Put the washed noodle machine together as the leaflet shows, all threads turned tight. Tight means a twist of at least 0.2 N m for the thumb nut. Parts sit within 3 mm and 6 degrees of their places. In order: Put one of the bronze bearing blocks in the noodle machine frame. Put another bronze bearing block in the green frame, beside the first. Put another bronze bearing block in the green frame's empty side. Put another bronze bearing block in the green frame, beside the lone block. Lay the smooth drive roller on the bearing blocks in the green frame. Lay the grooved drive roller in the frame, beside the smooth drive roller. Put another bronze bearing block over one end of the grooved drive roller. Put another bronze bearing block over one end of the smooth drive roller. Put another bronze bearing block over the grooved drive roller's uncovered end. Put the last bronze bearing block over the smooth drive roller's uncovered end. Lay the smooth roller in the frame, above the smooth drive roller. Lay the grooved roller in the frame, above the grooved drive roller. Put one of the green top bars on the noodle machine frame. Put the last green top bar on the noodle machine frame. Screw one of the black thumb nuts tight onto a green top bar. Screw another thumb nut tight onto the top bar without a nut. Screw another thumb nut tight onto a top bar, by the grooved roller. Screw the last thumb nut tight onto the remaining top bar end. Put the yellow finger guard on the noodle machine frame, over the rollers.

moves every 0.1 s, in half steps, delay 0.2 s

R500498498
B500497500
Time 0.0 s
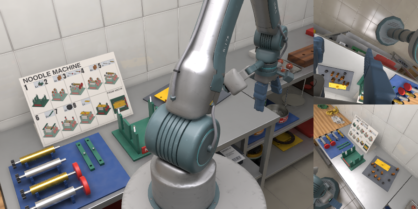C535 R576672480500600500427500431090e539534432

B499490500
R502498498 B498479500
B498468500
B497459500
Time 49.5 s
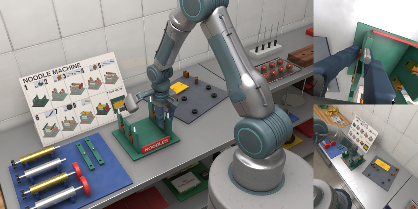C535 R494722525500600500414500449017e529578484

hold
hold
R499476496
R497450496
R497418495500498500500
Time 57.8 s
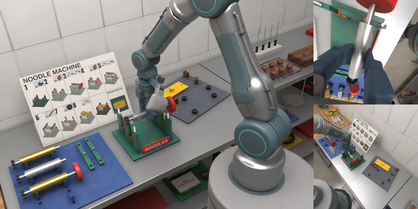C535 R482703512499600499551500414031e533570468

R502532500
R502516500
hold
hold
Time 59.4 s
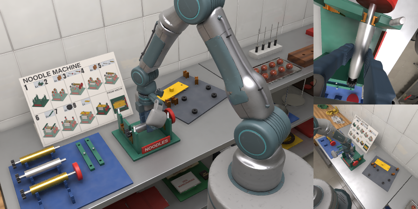C535 R481717512501600500551500414031e525576475

R504502501
R502506500
R500508498
R502504498
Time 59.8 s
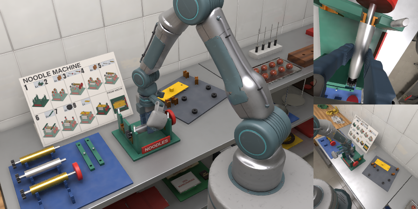C535 R482719513500600500551500414031e524577475

R502498500
hold
hold
R502498500500500500511
hold
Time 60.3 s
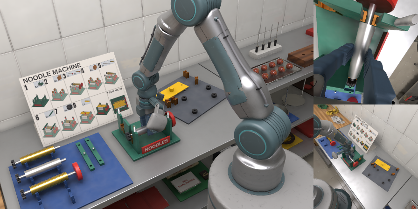C535 R481721513501600500551500414031e523578477

hold
hold
hold
hold
hold
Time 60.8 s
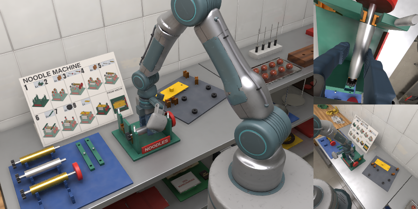C535 R481721513501600500551500414042e523578477

hold
R504476497
R503448495500500500503
R496414489
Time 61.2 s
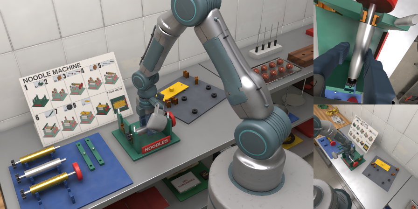C535 R481721513501600500551500414042e523578477

R480394482
R454396464
R429412449
R408442435
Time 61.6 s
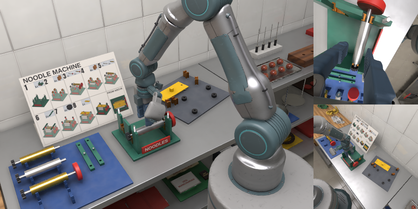C535 R480708511500600500551500414045e531571468

R398468427
R393492421
R393506421498502502500
R393518423
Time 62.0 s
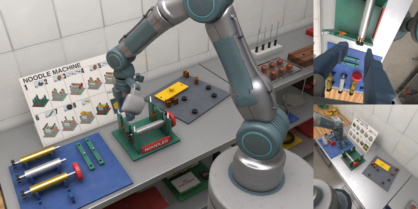C535 R461691498501600500551500414045e528570460

R395526423
R395534425
R398538427
R398544427
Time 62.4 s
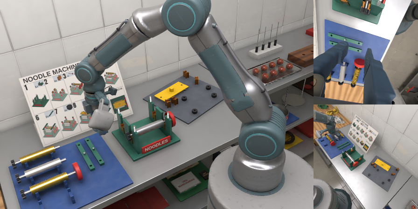C535 R438695481501600500550500414045e513577456

R400548426
R402552428
R407554433499500504500
R421550442
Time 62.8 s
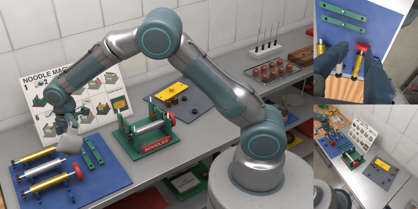C535 R416704466501600500550500414045e496590451

R440544455
R459536469
R474528481
R490516490
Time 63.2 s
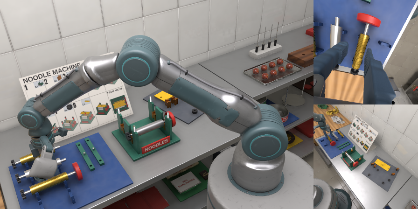C535 R399715453501600500550500414045e483605446

R499504496
hold
hold
hold
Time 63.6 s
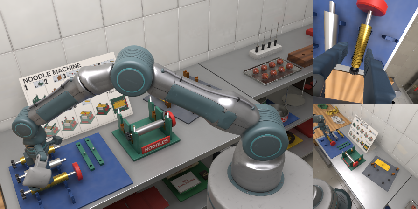C535 R395719451500600500550500414045e480609445

R502518500
R504536499
R504546499
R504540499502500500500
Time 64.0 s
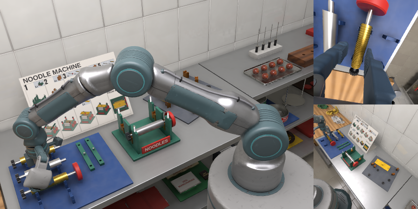C535 R395720451499600500550500414045e480610445

R502522502
R503506504
hold
hold
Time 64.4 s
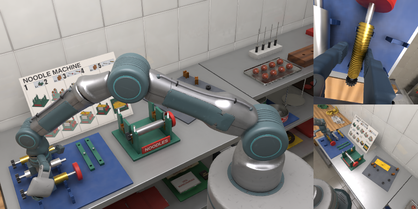C535 R395729451500600501550500414045e477615444

hold
R502496500500500500460
R502496500500500500460
R502496500500500500460
hold
R502496502500500500469
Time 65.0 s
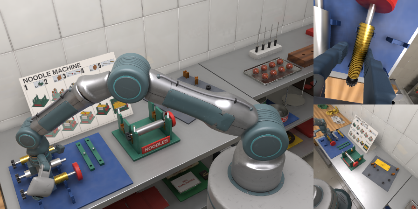C535 R395729451500600500550500414044e477615445

hold
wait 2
R502480500
R504462501
R507452507
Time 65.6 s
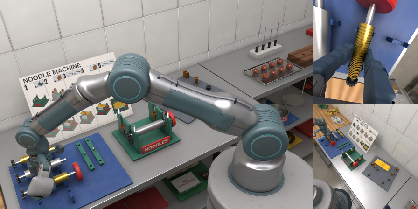C535 R395729451500600500550500413031e477615445

R517450513
R534448530
R553440551
R568438564
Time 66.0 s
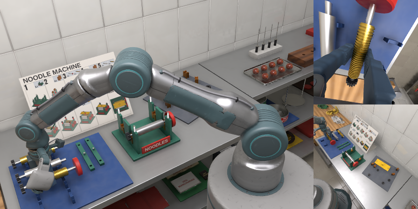C535 R396723452500600500550500414031e480610446

R572440567
R573444569
R573446571
R576450573
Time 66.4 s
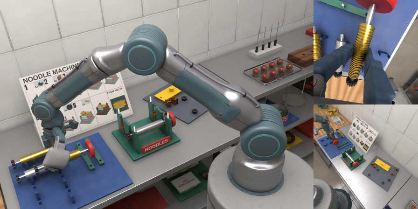C535 R409712465499600499550500414031e490596451

R576452573
R576454573
R576454573
R578458574502498498500
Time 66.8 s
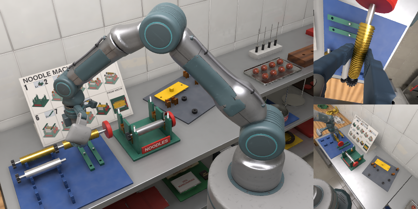C535 R424702480499600499550500414031e502585458

R578460576
R578466576
R578468576
R579474578
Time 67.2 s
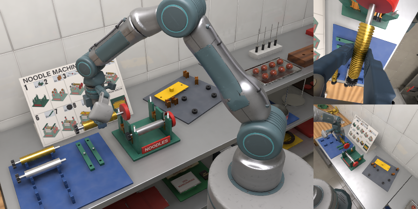C535 R438695494499600499551499414031e514578463

R579480578
R581492578
R578506576
R566530564
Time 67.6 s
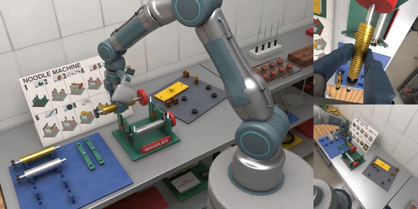C535 R455691511499600499551499414031e524574468

R551548549
R530556529
R513552512
R502546500
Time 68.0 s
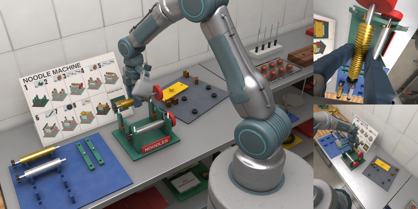C535 R470696526499600499551499414031e527575475

R500542498
R500538498
R502530500
R502514500
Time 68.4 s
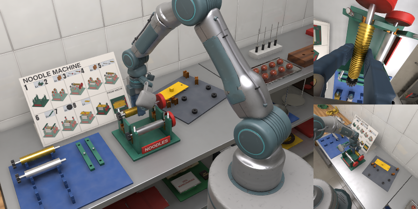C535 R472710529500600499551499414031e523580480

hold
hold
hold
hold
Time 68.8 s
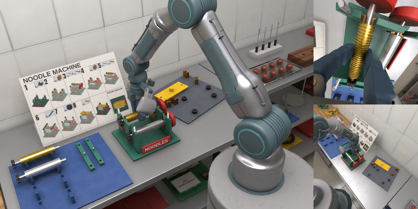C535 R472715529500600499551499414031e521582483

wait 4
R500498498504500499500
R498504498
R500504498504500497500
R502500500
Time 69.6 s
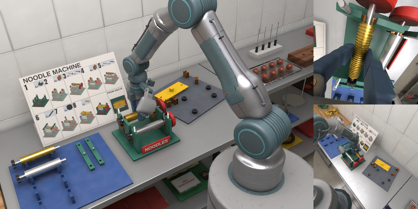C535 R472715529500600500551500414031e521582482

R504498501
R506498501
R504504499
R502508498
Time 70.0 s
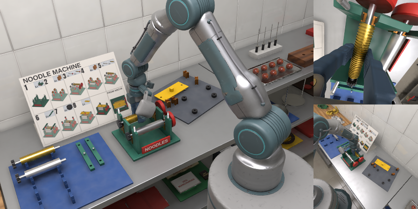C535 R472717529501600501551500414031e520583483

R500508498
R500502500
R502496500
hold
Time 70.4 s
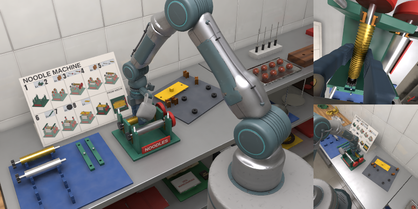C535 R472721529501600500551500414031e518585484

hold
hold
R502498500500500500511
hold
hold
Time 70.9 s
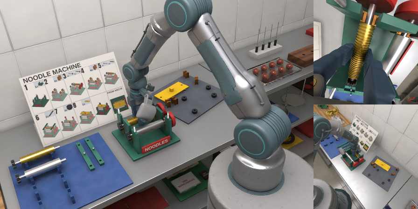C535 R472721529501600501551500414031e518585484

hold
hold
hold
hold
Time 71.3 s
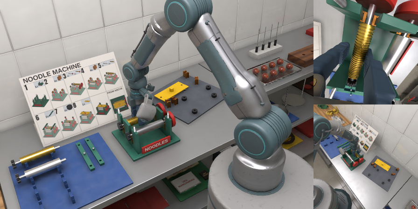C535 R472721529501600501551500414042e518585485

R504476497
R506450499500502500491
R511418514500512500500
R519402535502524500500
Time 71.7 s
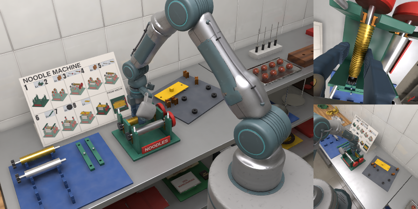C535 R472718529501600501551500414042e519584484

R534412567506534499500
R547434595508538498500
R553458612510542498500
R556476617512544498500
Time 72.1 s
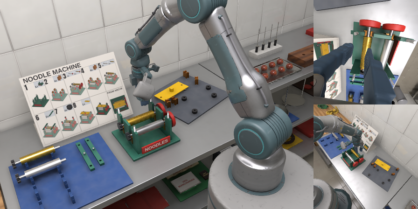C535 R477700539501600503533503406033e527578480

R556490617512546500500
R556498619513546502500
R558506619515548501500
R556512619515548503500
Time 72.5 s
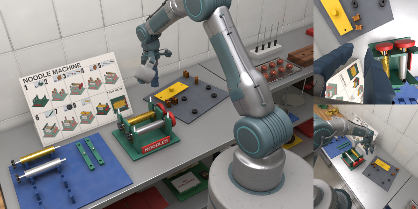C535 R487695562504600509505509400033e532581489

R556518617515548503500
R556522617515548505500
R554528616515548505500
R553532614515546505500
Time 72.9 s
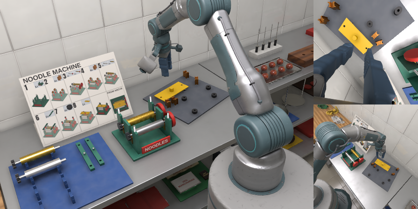C535 R501699591506598517465518408033e534589502

R551536614516544507500
R551540612516542507500
R550546608516538507500
R547552603516536507500
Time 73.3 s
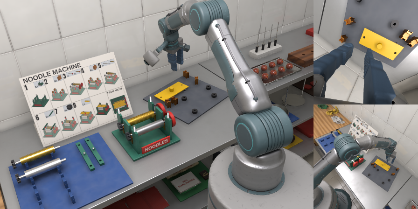C535 R512706616509597523435523427033e537604517

R537552584513528506500
R526550560511520504500
R515542536509512502500
R508532519506506501500
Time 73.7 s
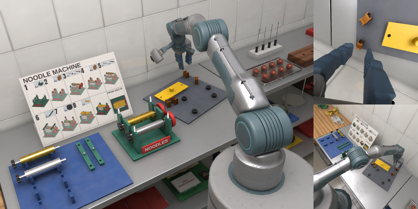C535 R521717637511595528419525447033e540625529

R503518505
R500504498
hold
hold
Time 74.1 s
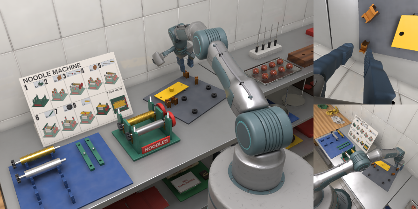C535 R523723641511595531416526451033e541635533

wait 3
R499496494
R498496492
hold
hold
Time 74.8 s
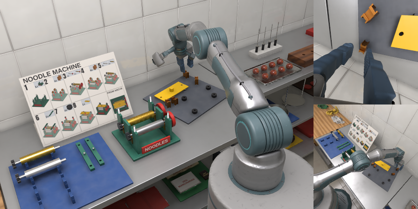C535 R523723641511594531417526451033e541634532

R500512500
R500526502
R503534504500502502500
R503528504
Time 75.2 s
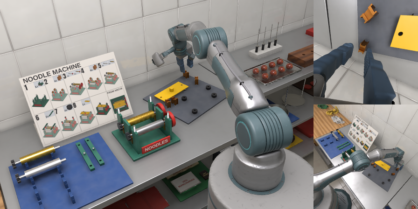C535 R523724641511594531417526451033e541635533

R504516501
R504504499
R504498497
hold
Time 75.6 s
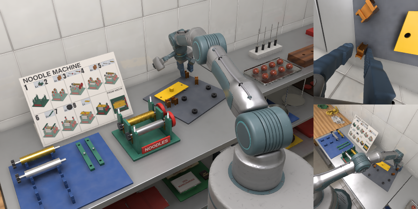C535 R523731642511595531416525452033e541641534

hold
R501496496500500500467
hold
hold
hold
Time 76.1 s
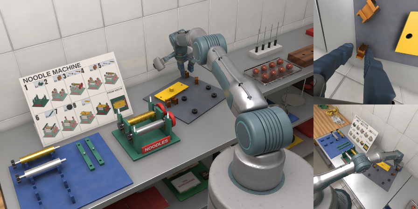C535 R524731642511595531416525452033e541641534

hold
hold
hold
hold
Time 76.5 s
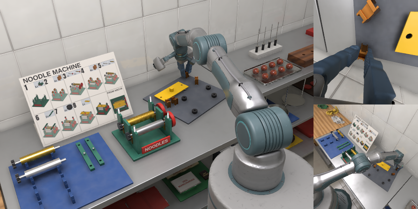C535 R524731642511595531416525452017e541641534

R498478492
R496462489
R493458483
R489468474
R474468452498500502500
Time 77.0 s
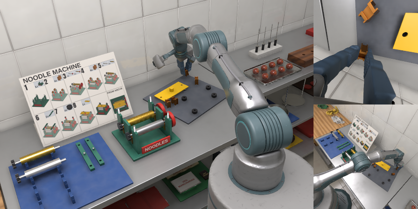C535 R523726641511594531416525452017e541638533

R457460429497500505500
R448456412497500505500
R447460407497500505500
R446466405495500505500
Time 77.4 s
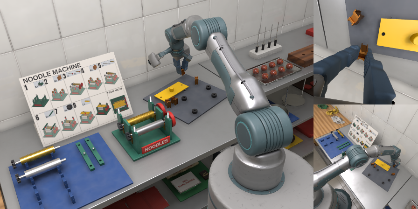C535 R516720630509595530416523452017e539623528

R444466403495500505500
R442466403495500505500
R442466403495500505500
R444468405495500505500
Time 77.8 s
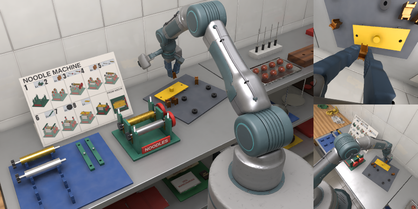C535 R504712610505596528415519451017e535605516

R444468405495498505500
R442468403495498505500
R442470403495500505500
R442470403495500505500
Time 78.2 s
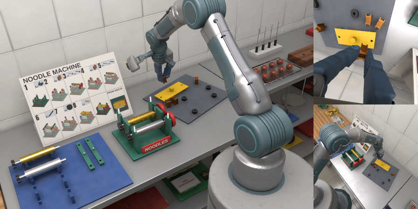C535 R492706590501597526415515450017e531593504

R442470405495500505500
R442470405497500505500
R442472403497498505500
R442474403495498505500
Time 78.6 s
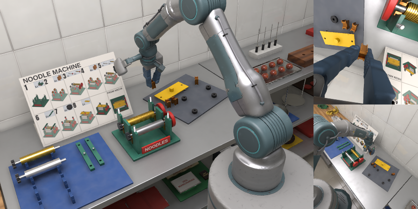C535 R481701572498597523414511450017e529584492

R442474403495500505500
R442476403495500505500
R442478403495498507500
R442484403495498507500
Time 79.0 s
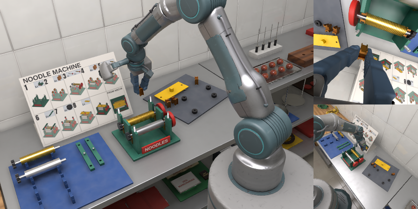C535 R467695549495598521414506449017e527578481

R443490407495500505500
R454504423497500505500
R466516443
R481524465
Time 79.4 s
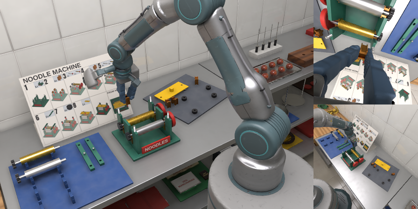C535 R455693529491598519414502449017e525575471

R490526482498500502500
R497528495
R502528498
R502518500
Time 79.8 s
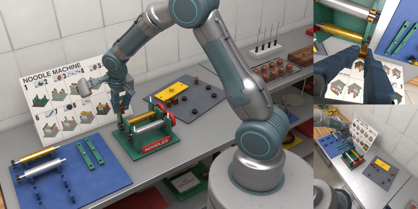C535 R450698522489598518414500449017e521576469

hold
hold
R504496499
hold
hold
